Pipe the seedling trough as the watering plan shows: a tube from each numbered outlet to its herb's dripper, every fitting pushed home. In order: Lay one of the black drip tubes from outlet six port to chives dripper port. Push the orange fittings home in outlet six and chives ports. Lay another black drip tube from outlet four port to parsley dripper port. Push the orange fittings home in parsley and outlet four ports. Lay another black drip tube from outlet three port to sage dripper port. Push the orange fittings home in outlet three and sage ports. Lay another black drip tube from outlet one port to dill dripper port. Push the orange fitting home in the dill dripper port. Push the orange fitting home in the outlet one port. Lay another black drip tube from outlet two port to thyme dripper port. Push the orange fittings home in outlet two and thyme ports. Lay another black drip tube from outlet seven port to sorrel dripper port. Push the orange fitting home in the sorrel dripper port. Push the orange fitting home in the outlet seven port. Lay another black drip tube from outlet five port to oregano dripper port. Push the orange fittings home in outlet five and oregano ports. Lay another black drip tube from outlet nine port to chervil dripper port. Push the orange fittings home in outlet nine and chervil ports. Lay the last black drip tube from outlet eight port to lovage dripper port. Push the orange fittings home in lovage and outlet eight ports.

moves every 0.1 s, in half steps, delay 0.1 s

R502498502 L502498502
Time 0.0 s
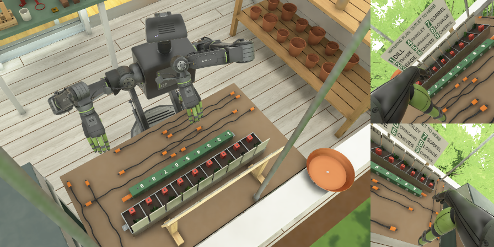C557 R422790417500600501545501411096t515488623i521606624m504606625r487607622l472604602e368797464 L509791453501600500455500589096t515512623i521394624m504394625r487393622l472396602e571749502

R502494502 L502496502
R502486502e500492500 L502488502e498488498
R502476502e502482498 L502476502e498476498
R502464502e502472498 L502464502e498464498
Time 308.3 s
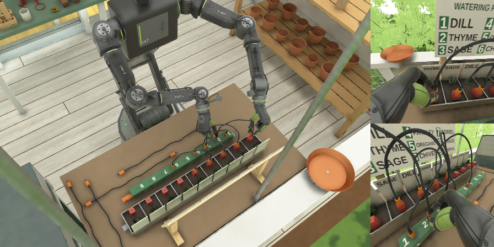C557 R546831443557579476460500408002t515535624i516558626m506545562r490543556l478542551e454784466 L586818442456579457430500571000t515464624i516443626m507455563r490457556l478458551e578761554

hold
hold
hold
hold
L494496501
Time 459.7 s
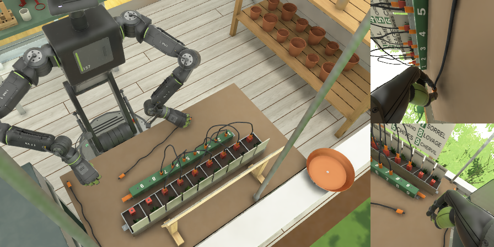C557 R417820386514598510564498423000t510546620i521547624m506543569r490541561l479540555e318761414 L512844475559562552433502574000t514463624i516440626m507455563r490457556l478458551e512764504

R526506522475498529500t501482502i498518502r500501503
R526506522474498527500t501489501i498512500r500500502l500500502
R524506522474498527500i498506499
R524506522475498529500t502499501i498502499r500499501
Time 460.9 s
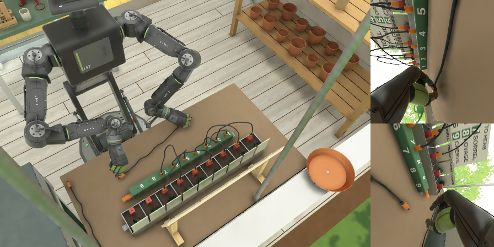C557 R433830398454576454569498427013t514527624i516566626m506543574r490540566l478540559e371768409 L512844475559562552433502574000t515463624i516440626m507455563r490457556l478458551e512763504

R527542524474498527500
R517530517481498520500
R508512509
hold
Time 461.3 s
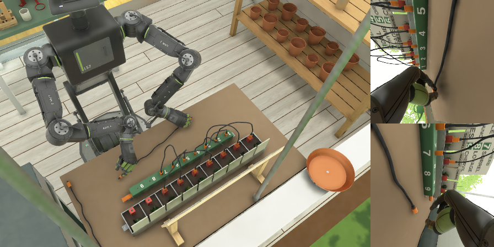C557 R437836401444561444570498428013t514527624i515566626m506543574r490540566l478540559e383774414 L513844475559562552433502574000t515463624i516440626m507455562r490457556l478458551e512763504

R496498501500500500500
hold
hold
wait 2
R498496498
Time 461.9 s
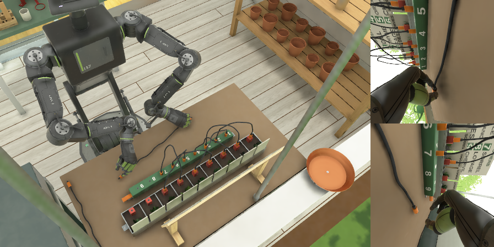C557 R436836401444561444570498429013t514527624i515566626m506543574r490540566l478540559e384774414 L513844475559562552433502574000t515463624i516440626m507455562r490457556l478458551e512763504

Re502492498
hold
hold
R498502502
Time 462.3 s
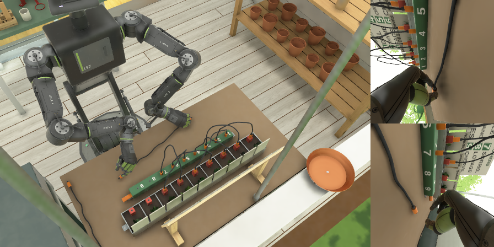C557 R436836400444561444570498429013t514527624i515566626m506543574r490540566l478540559e384773414 L513844475559562552433502574000t515463624i516440626m507455562r490457556l478458551e512764504

R501518504500496500500
R505534505500492500500
R505538505500492500500
R505532503
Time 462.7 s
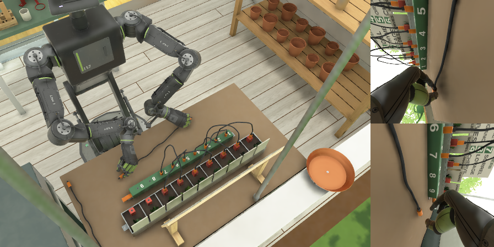C557 R437841401446561442572498431013t514527624i515566626m506543574r490540566l478540559e384775415 L513844475559562552433502574000t515463624i516440626m507455562r490457556l478458551e512763504

R501524504500498500500
R500516502
R498512500
R496510501
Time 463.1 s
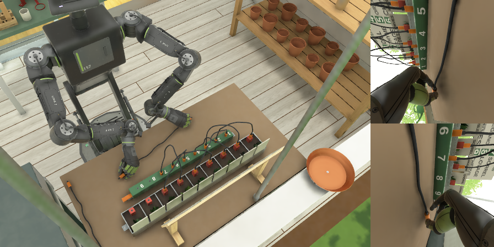C557 R438847401447561441573499432013t514527624i515566626m506543574r490540566l478540559e385779417 L513844475559562552433502574000t515463624i516440626m507455562r490457556l478458551e512763504

R498506500
hold
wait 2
R498500500
R498502500
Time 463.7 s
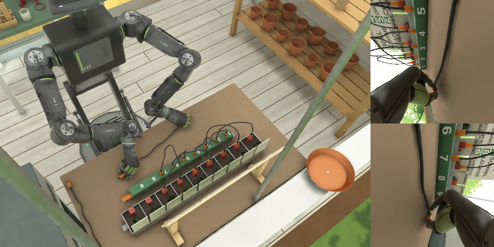C557 R438848401447561441573498432013t514527624i515566626m506543574r490540566l478540559e385780417 L513844475559562552433502574000t515463624i516440626m507455563r490457556l478458551e512763504

hold
Rt501501500i500500499
Ri500499499
hold
Ri500498500
R496500501t502507499i501493499m500500499r500500499l501500499
Rt502513497i502487497m500500497r500500497l501500497
Rt502514496i502486496
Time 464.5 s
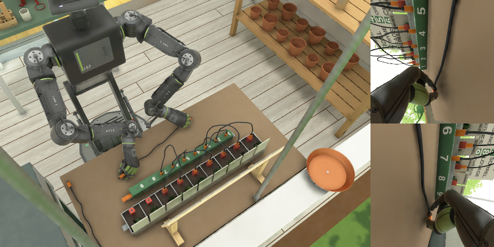C557 R438848401447561441573498432008t514530624i515563625m506543573r490540565l479539559e385780417 L513844475559562552433502574000t515463624i516440626m507455562r490457556l478458551e512763504

R496504501t501507498i501494498m500500497r500500497
Rt500497501i499502500m500500497r500500497l501500498
Rt500494502i499504501m500500497l500501498
Rm500500499r499501500l500501500
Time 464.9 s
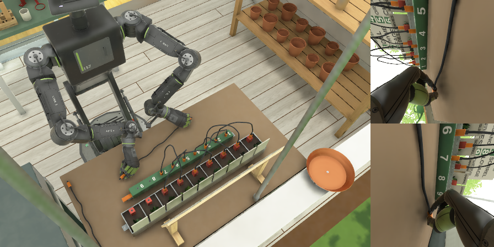C557 R438848401447561441573498432003t514533623i516560624m506544569r491540561l479540555e385780417 L513844475559562552433502574000t515463624i516440626m507455562r490457556l478458551e512763504

Rt501497501m500500502r499501502l500500502
Rt501498500i499505501m500500503r500500503l500499503
Rt501500500i499503501m500500503
Rt501505499i500498500
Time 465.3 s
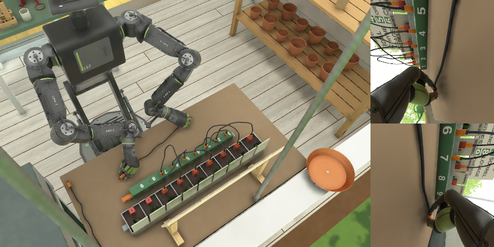C557 R438848401447561441573498432007t514530624i516561624m506543571r490540563l479540557e385780417 L513844475559562552433502574000t515463624i516440626m507455562r490457556l478458551e512763504

R498504498t502511497i501491498m500500499r500501499l500500499 Lt502485495i502516495
Rt503517495i503485495m500500497r500500497l501500498
hold
Ri502486495m500500497r500500497l501501498
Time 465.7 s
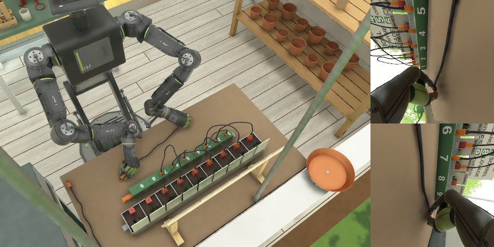C557 R438848401447561441573498432001t515535623i516559624m506544569r490540561l479539556e385780417 L513844475559562552433502574000t515463624i515440626m507455562r490457556l478458551e512763504

Rt502514496i502486495m500500497r500500497l500501498
Rm500500497l500500498
Ri503485495m500500497r500501497l500500498
hold
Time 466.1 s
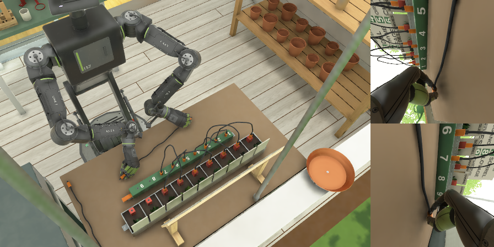C557 R438848401447561441573498432001t514535623i516559624m507544566r491540558l479540553e385780417 L513844475559562552433502574000t515463624i515440626m507455562r490457556l478458551e512763504

Rt502514495m500501497l500501498
hold
R494500503509500494500r499501499e490490492 L498492500495500507500
R495490505519500484500 L496482501485500517500
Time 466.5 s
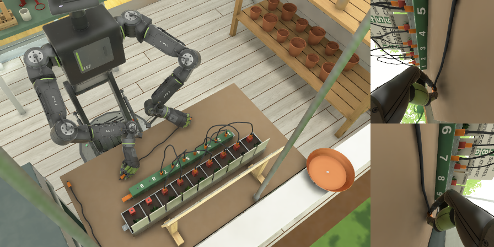C557 R438848401448563442573498432001t515536623i517559625m507545563r490542557l479541551e384779417 L512844475558564551433501574000t515463624i515440626m507455562r490457556l478458551e513763505

R493482507525502479500t502515495i502483494r499501499l500501499 L490476492478502522500
R491478508526506477500t502513496i501486495r500501499 L484476479476504525500
R492480510524508477500t502507498i501492497 L480478467478504524500
R492482510524510477500t502506499i501494498 L479482461478504524500
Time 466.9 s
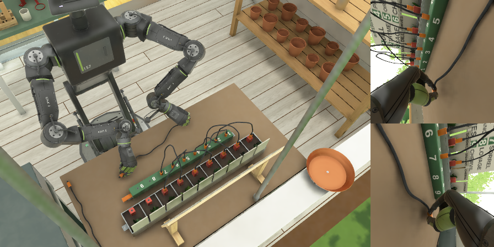C557 R438845403459580457571499429002t514535624i516558625m507545563r490543556l478542551e375776412 L509840470546581538434502575000t515463624i515440626m507455562r490457556l478458551e518758513

R489484508525510479500 L478484459478506522500
R489484508525510479500e457490488 L479484461478506522500e510486521
R490484510524510477500e457490489 L479484461476506523500e508488521
R490484510524510477500 L479484461476506525500
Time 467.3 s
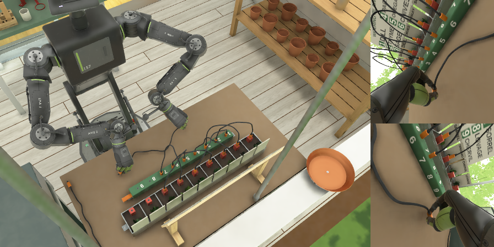C557 R436842406470593476565501424003t514534624i516558625m507545563r490543556l478542551e365774409 L504837460532593521437504578000t515463624i515440626m507455562r490457556l478458551e520755518

R489484508525510479500 L479484461478506524500
R489484508525510479500 L481484461478506522500
R491488508519508484500 L485488472482506515500
R494494503509504492500 L492494489491502508500
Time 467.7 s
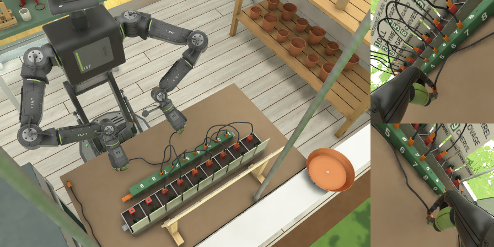C557 R435840408483598494560506420003t515534624i516558625m507545563r490543556l478542551e355774408 L500835452517598506440506580000t515463624i515440626m507455562r490457556l478458551e521755523

L498498498
Lt501485495i503517494
hold
hold
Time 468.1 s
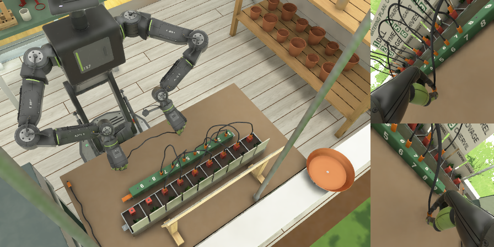C557 R435840408484599495559506420003t515534624i516558625m507545563r490543556l478542551e355774408 L499835451516599505440506580000t514463624i516440626m507455562r490457556l478458551e522755523

hold
hold
hold
hold
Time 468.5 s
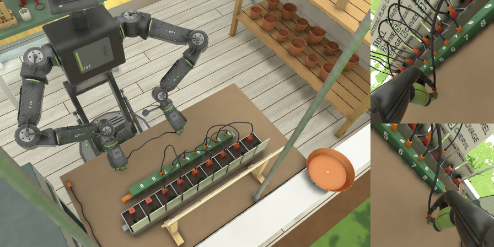C557 R435840408484599495559506420003t515534624i516558625m507545563r490543556l478542551e355774408 L499835451516599505440506580000t514463624i516440626m507455562r490457556l478458551e522755523

R510468490508500486500t500509497i501492497 L478480478490498512500
R521436480518500474500t500512496i502489496 L455462453480494524500e498492488
R524424473521498470500t500514495i502487495 L445456445477494529500
R524424473521498468500t501512496i502489496e462472495 L445456445477494529500
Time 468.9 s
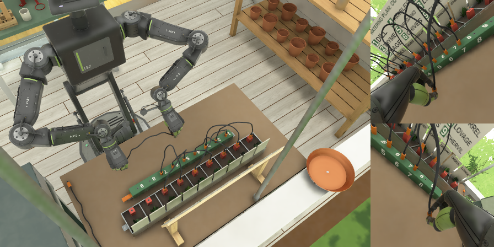C557 R439829405499600506561505421002t514535624i516558625m507545563r490543556l478542551e349771407 L491829443501600493437506577000t514463624i516440626m507455562r490457556l478458551e521755521

R524424473521500468500t502513496i502487496e467470496 L448458447477492529500
R524428473521500468500t502511496i502488496 L449458446477492529500
R524436463521500470500 L449460444477492529500
R521444447519500470500 L446462441476492527500e489514472
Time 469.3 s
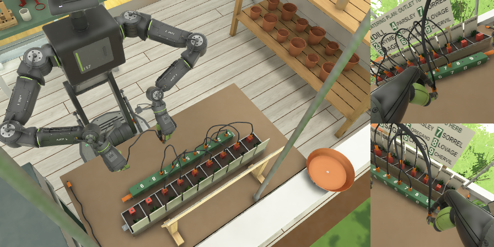C557 R446814398522595521562503421002t514535624i516558625m507545563r490543556l478542551e342766407 L479820430480595476431504573000t514463624i516440626m507455562r490457556l478458551e520757517

R519458425517500472500 L444462439478494524500e483508460
R515472404516500475500t502513496i502487495 L444464437482496522500
R515480396514500477500t503516495i503484494 L445470435484496521500
R516488399514500477500t503519493i503482492 L449476434483494519500
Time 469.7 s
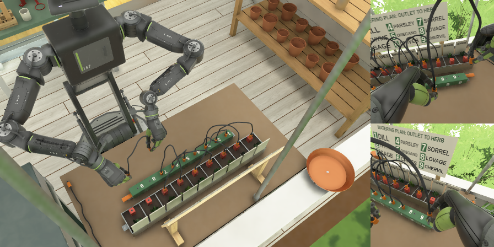C557 R450807379539586533562501422002t514535624i516558625m507545563r490543556l478542551e343766407 L466812415465586462428501569000t514463624i516440626m507455562r490457556l478458551e515759508

R526502420511500482500t503521492i504479491 L457492433485494517500e466524449
R535514445508500486500t503524490i504477489 L465510431488496512500t503483494i503517494
R539524470t504527488i505474487 L478530437
R541528490 L489542441t503480492i503520492
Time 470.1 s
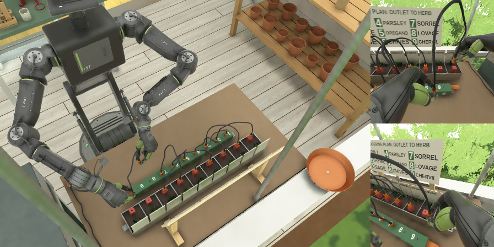C557 R457810364548579539563501422000t513536623i517558625m507545563r490543556l478542551e355771407 L457814399459579455426500567000t514463624i517440626m507455562r490457556l478458551e507765497

R541530503t505526489 L496548444t504478491i503523490
R540532505t505522491i503477489 L498552445t504475489i504526489
R542534505t505514495i502485494m500501499 L499552447t505472487i505528487e452526460
R539530503t504510497i500489496 L499548449t505470486i506531486e453520464
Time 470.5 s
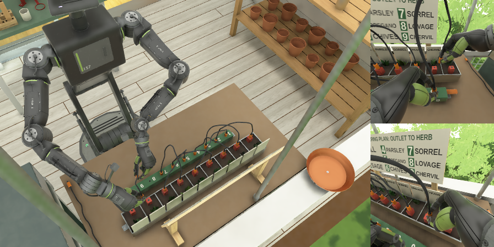C557 R466817364548579539563500422001t513536623i518558625m507545563r490543556l478542551e366774409 L456825386458579455426500567000t514462624i515440626m507455562r490457556l478458551e498772489

R523518504t504512496i500488495 L501528469i506531485
R507504505t503511497i501489496
Rm500500501 Lt505473488i505528487
Lt504481493i503520492
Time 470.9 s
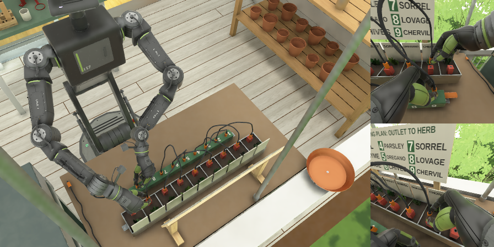C557 R470820364548579539563500422002t515534624i516558625m507546562r490543556l478542551e370775410 L456829381459579454426500567000t514462624i516440626m507455562r490457556l478458551e494773486

Lt503486495i502516495
hold
L502500502
R501496506
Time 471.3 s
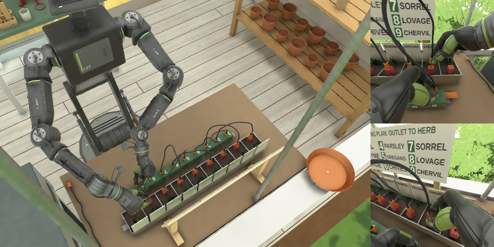C557 R470820364548579539563500422002t515534624i516558625m507545563r490543556l478542551e370775410 L456829381459579454426500567000t515463624i515440627m507455562r490457556l478458551e494774486

hold
hold
L500496502
hold
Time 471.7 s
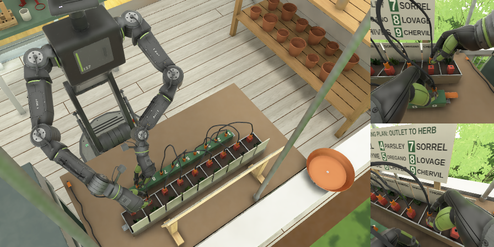C557 R470820365548579539563500422002t515534624i516558625m507545563r490543556l478542551e370775410 L456829381459579454426500567000t515463624i515440627m507455562r490457556l478458551e494774486

R501500504498500500500 L498500502501500496500
R503506504494500503500 L494506503504500487500
R503510506493500505500 L494508503503500485500
R501508504 L497506505
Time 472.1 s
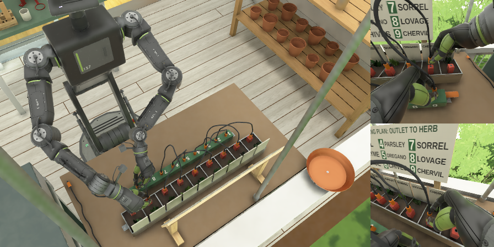C557 R470822364546581536563499422002t515534624i516558625m507545563r490543556l478542551e371775410 L456831381465582456426504567000t515463624i515440627m507455562r490457556l478458551e492773485

R499504504 L499506504
R499504504 L501506504
R501502504
L500502502t501484494i503518493
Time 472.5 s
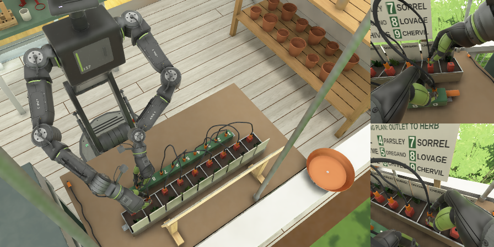C557 R470823364546581536563499422002t515534624i516558625m507545563r490543556l478542551e371776411 L456832382465583456426505567000t515463624i515440627m507455562r490457556l478458551e491774485

Lt502481493i504521492
Lt502478491i505524490
Lt502475490i504526489
Rt502515495i502486495 Lt503473488i506529487
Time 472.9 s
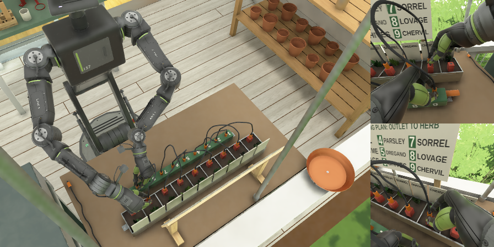C557 R470823364546581536563499422002t515534624i516558625m507545563r490543556l478542551e371776411 L456832381465583456426505567000t515463624i515440626m507455562r490457556l478458551e491774485

Rt502518493i503484493 Lt503470486i506531485
Rt502521492i503481492
Ri503480491
Rt501513496i500487495m500500499
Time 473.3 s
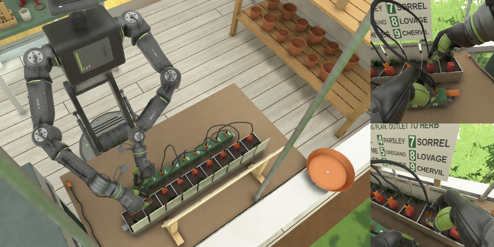C557 R470823365546581536563499422002t516535624i519558625m507546563r490543556l478542551e371776411 L456832381465583456426505567000t515462624i516440626m507455562r490457556l478458551e491774485

Rt502517494i500483493
R501502504t502520492i498480491 L501504504t504470485i506532484
R501506504t504524490i503477489 L501508504
Rt503521492i503480491
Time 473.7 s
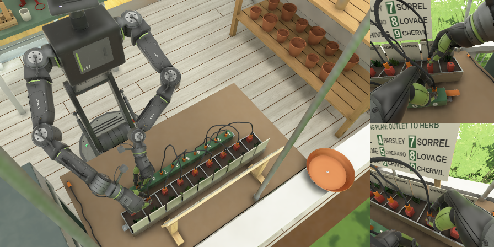C557 R470823365546581536563499422001t515535624i516558625m507545562r490543556l478542551e371776411 L456832382465583456426505567000t515462624i516440626m507455562r490457556l478458551e491775485

Rt503523490i504477489m500500501 Lt504470486
Rt503526489i505474488
Rt503527488i505473487
Ri504473486
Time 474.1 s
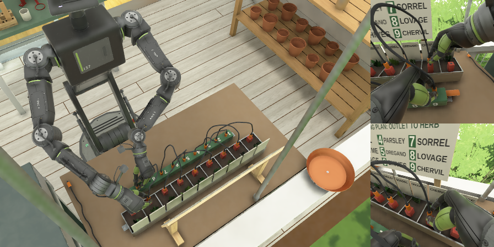C557 R470823365546581536563499422001t516536624i517558625m507545563r490543556l478542551e371776411 L456832381465582455426505567000t515462624i515440626m507455562r490457556l478458551e491775485

hold
hold
hold
R498506502 L499510504
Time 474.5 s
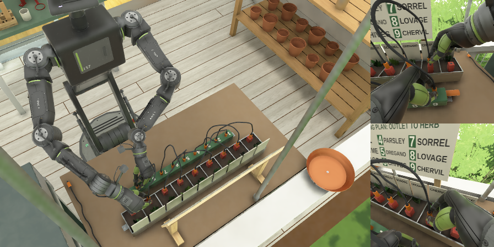C557 R470823365546581536563499422001t515536624i516558625m507545563r490543556l478542551e371776411 L456832381465582455426505567000t515462624i515440626m507455562r490457556l478458551e491775485

R498510502 L497514505
R499514504
R499516504
hold
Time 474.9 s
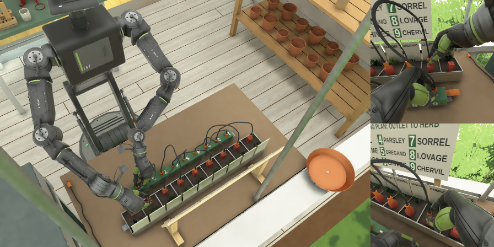C557 R470824365547581536563498422001t516536624i516558625m507545563r490543556l478542551e372777411 L456833382465582455426505567000t515462624i515440626m507455562r490457556l478458551e491775485

hold
hold
hold
R498504502t501515495i503484494 L501504504t501483494i503519493
R498498502500500500500t500501500i500498500 L501500504500500500500t500498500i500502500
